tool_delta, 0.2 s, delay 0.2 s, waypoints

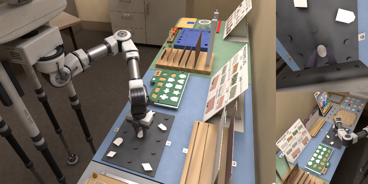R -44 764 637, -1 100 -1, 89 0 -46, 29. Base. Camera 786, -5 63 78, 100 8 0

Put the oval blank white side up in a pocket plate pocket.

R513500464500501501472 B500500500
